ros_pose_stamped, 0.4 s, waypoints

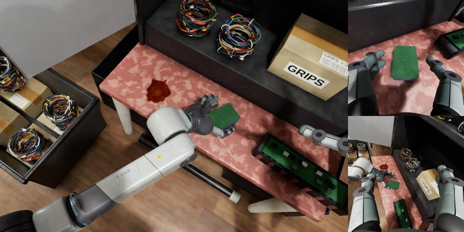R 679 -150 880, 52 75 -41, 85 -40 35, 126, tips 0 -75 146, 12 74 147, -12 74 147. L 747 3 529, 73 -42 -54, -50 -86 0, 89, tips 0 53 147, 12 -53 148, -12 -53 148. Camera 388 12 1174, 39 16 -91, 52 -85 8
right_pose: {position: {x: 0.6785, y: -0.1496, z: 0.8799}, orientation: {x: -0.654, y: -0.528, z: -0.520, w: 0.151}}
right_gripper: {position: 0.1261}
right_thumb: {thumb_x: 0.0000, thumb_y: -0.0749, thumb_z: 0.1456}
right_index: {index_x: 0.0115, index_y: 0.0736, index_z: 0.1467}
right_middle: {middle_x: -0.0115, middle_y: 0.0736, middle_z: 0.1467}
left_pose: {position: {x: 0.7473, y: 0.0032, z: 0.5294}, orientation: {x: 0.848, y: -0.229, z: 0.462, w: 0.125}}
left_gripper: {position: 0.0892}
left_thumb: {thumb_x: 0.0000, thumb_y: 0.0530, thumb_z: 0.1467}
left_index: {index_x: 0.0115, index_y: -0.0533, index_z: 0.1476}
left_middle: {middle_x: -0.0115, middle_y: -0.0533, middle_z: 0.1476}

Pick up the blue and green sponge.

right_pose: {position: {x: 0.6785, y: -0.1497, z: 0.8797}, orientation: {x: -0.654, y: -0.528, z: -0.520, w: 0.150}}
left_pose: {position: {x: 0.7575, y: -0.0020, z: 0.5005}, orientation: {x: 0.848, y: -0.229, z: 0.462, w: 0.125}}
left_gripper: {position: 0.0698}
left_thumb: {thumb_x: 0.0000, thumb_y: 0.0377, thumb_z: 0.1459}
left_index: {index_x: 0.0115, index_y: -0.0394, index_z: 0.1468}
left_middle: {middle_x: -0.0115, middle_y: -0.0394, middle_z: 0.1468}
